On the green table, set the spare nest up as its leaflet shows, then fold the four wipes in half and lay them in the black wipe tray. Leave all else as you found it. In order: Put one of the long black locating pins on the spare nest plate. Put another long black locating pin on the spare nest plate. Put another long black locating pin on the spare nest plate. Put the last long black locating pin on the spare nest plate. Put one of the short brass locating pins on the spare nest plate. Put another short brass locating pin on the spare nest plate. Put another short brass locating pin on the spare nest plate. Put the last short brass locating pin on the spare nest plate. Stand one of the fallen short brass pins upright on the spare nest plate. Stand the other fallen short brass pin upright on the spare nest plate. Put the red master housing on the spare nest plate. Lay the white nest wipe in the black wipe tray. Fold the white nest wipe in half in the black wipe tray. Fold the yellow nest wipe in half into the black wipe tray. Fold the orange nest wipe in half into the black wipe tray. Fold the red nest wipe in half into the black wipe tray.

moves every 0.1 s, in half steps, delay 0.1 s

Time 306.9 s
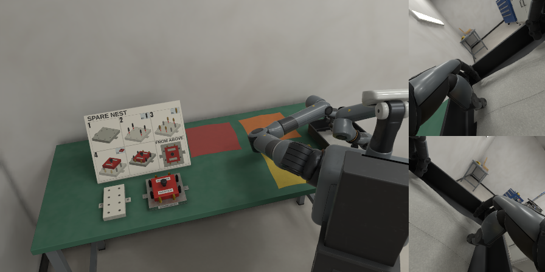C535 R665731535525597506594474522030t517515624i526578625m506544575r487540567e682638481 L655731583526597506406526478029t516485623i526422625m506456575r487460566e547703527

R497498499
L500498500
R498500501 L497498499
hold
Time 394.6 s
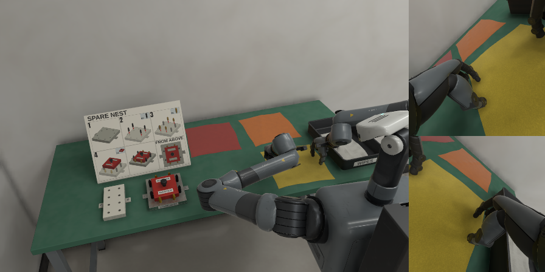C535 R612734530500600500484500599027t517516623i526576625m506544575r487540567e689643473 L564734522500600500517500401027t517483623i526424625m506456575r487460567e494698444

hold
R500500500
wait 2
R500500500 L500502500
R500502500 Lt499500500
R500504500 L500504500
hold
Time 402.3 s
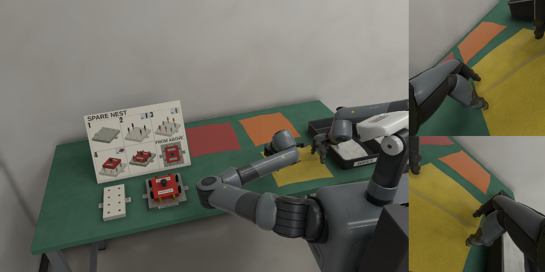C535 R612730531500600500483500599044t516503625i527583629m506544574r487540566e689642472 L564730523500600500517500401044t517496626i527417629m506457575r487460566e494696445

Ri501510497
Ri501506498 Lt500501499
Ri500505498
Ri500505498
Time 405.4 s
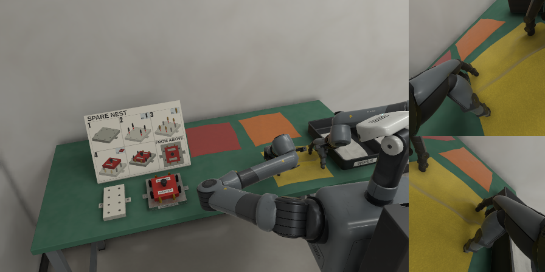C535 R612735531500600500483500599059t516496624i528598622m506544575r487540567e688644474 L564735523500600500517500401058t517504623i528404625m506457575r487459567e494698444

Ri500497503
Li500499500
Rt501502500i500494501 Lt500497500i500503500
Rt500508500i499489500 L500502500t500491500i499509500
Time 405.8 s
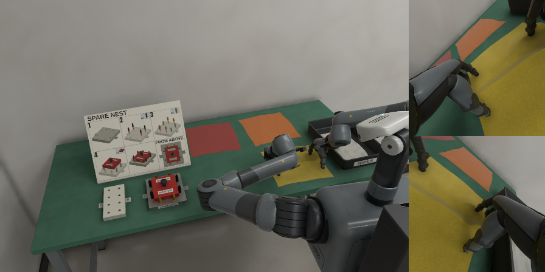C535 R612735531500600500483500599059t516496624i528598625m506544575r487540567e688644474 L564735523500600500517500401058t517504623i528404625m506457575r487459567e494698444

Rt500512500i499488500 Lt500487500i499513500
Rt500512500i499488500 Lt500487500i499513500
Rt500511500i499487500 Lt500487500i499513500
Rt500501500i500498500 Lt500496500i500504500m500500499
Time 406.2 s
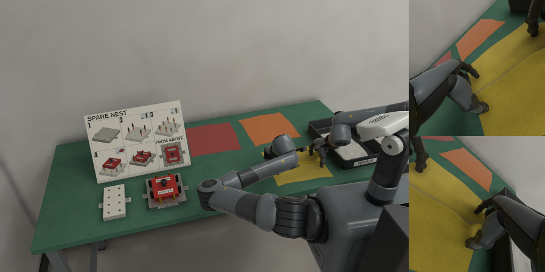C535 R612735531500600500483500599044t517505624i527588625m506544575r487540567e688644474 L564735523500600501517500401043t517495623i527413625m506456575r487459567e494698444

Rt500505500i499495500m500500498r500500499 Lt501493500i500507500m500500497r500500498
Rt500506500i499494500m500500497r500500497 Lt501493500i500506500r500500497
Lm500500497
Rt500506500i499494500m500500497r500500497 Lt500494500i499506500m500500497r500500497
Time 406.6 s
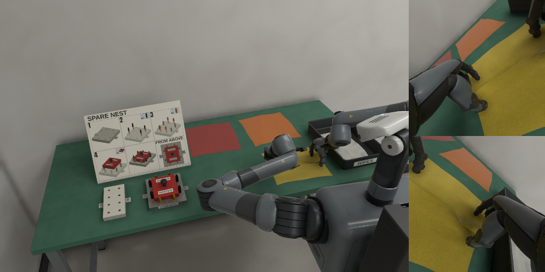C535 R612735531500600500483500599036t517511624i527582625m506544573r487540565e688644474 L564735523500600501517500401034t517489623i527420625m506456573r487459565e494698444

Rt501505499i500494499m500500497r500500497 Lt500494500i499506500m500500497r500500497
Rt501505499i500493499m500500497r500500497 Lt500494499m500500497
Rt500506499i499494499m500500497r500500497 Lt500493499i499506499m500500497r500500497
Rt500506500i499495500m500500497r500500497 Li499506499m500500497
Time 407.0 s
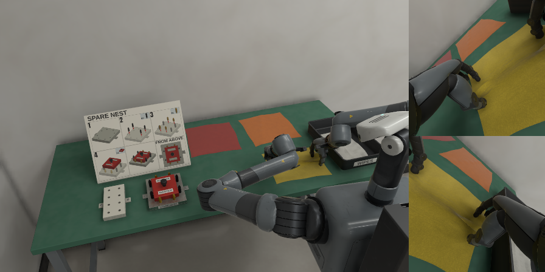C535 R612735530500600500483500599028t517516623i526575624m506544569r487540561e688644474 L564735523500600501517501401026t517482623i526424625m506456569r487459561e494698444

Rt500505500m500500497r500501498 Lm500499498r500499498
Rm500501498 Lt500500501i500503500r500499500
Rm500501500r500501501 Lm500500502r500500501
Rm500500502r500500502 Lm500501503r500500503
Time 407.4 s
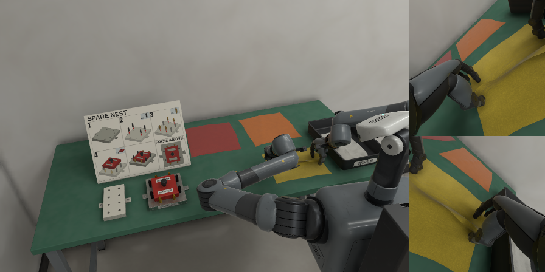C535 R612735531500600500483500599022t517520623i526573625m506544566r487541559e688644474 L564735523500600501517501401022t517479623i526426625m506456566r487459559e494698444

Rt500501500m500499503r500500503 Lm500501504
Ri500499500m500499503r500499503 Lr500500503
Rt500500501m500500503 Lm500500502
Rm500500503r500500502 Lm500500502r500501502
Rr500500502
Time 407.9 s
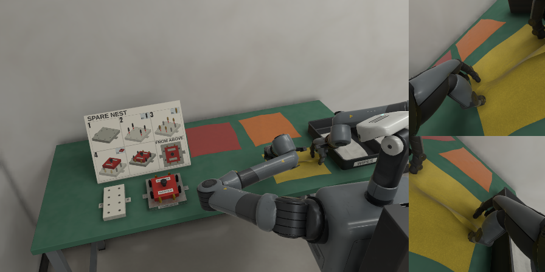C535 R612735531500600500483500599022t517520624i526573625m506544570r487541562e688644474 L564735523500600501517501401021t517479623i526426625m506457571r487459563e494698444

Ri500499500m500500502 Lr500500501
Rt500500499i500499500 Lm500500501r500500501
Rr500500501
R500502500
Rt500501500 L499502498
hold
Rm500500501
hold
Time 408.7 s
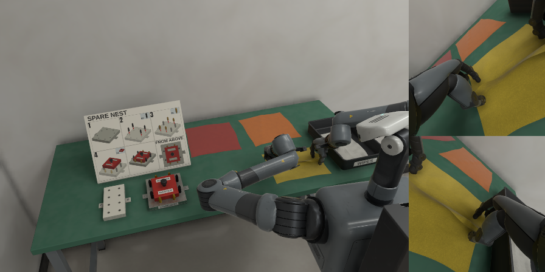C535 R612735531500600500483500599021t517521623i526572625m506544574r487541565e688644474 L564735523500600501517500401021t517479623i526426625m506457573r487460565e494698444

hold
Rt500503500i500496500 Lt500498500i500505500
Rt500506499i499494499m500500497r500500498 Lt500495499i499507499m500500498r500500498
R501500502r500500497 Li499508499m500500497r500500497
Rt500506499i499495499m500500497 Lt500495499i499507499m500500497
R499500503i500497500m500500497r500500497 Li499506499m500500497r500500497
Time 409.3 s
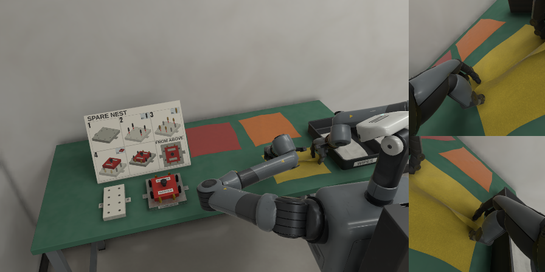C535 R612735531500600500483500599013t517526623i525566624m506544571r487541563e688644474 L564735523500600501517500401015t517475623i526431624m506457571r487460563e494698444

Rt500503500i500497500m500500497r500500497 Lt500497500m500500497r500500497
Rt500497501i500503501m500500505r500500505 Lt500497500m500500497
Rt500501501i500499501 Li500503500m500500497r500499498
R501500502t500502501i500498501 Lt500497500i500503500m500499498
